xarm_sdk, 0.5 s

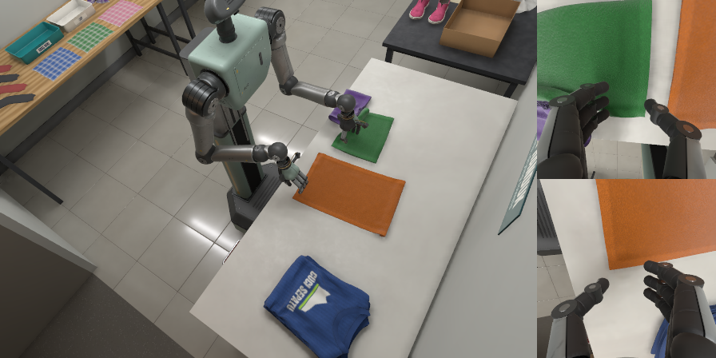R 394 -170 909, 26 1 -97, 97 4 26, 50, tips 0 -35 145, 23 33 147, 0 33 146, -23 33 147. L 479 202 895, 8 8 -99, -7 -99 -9, 51, tips 0 35 145, 23 -33 147, 0 -33 147, -23 -33 146. Base. Camera 886 -814 2266, -38 38 -84, 83 53 -14
right.set_servo_cartesian([394.2, -169.9, 908.6, 165.1, -0.1, 92.4])
right.set_gripper_position(338)
right.move_thumb(0.0, -34.8, 144.7)
right.move_index(23.0, 33.0, 146.6)
right.move_middle(0.0, 33.0, 146.2)
right.move_ring(-23.0, 32.8, 146.6)
left.set_servo_cartesian([479.4, 202.3, 895.2, -175.1, -4.0, -4.2])
left.set_gripper_position(344)
left.move_thumb(0.0, 35.5, 145.0)
left.move_index(23.0, -33.1, 146.7)
left.move_middle(0.0, -33.2, 147.0)
left.move_ring(-23.0, -32.7, 146.5)
base.move(0.0, 0.0, 0.0)

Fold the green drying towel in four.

right.set_gripper_position(340)
right.move_thumb(0.0, -34.9, 145.0)
right.move_index(23.0, 34.0, 146.2)
right.move_middle(0.0, 33.9, 146.2)
right.move_ring(-23.0, 32.4, 146.4)
left.set_servo_cartesian([520.6, 191.6, 884.9, -174.1, -3.0, -1.3])
left.set_gripper_position(341)
left.move_thumb(0.0, 35.3, 145.2)
left.move_index(23.0, -33.0, 147.1)
left.move_middle(0.0, -33.1, 147.0)
left.move_ring(-23.0, -32.6, 146.9)
base.move(0.0, -0.1, 0.0)
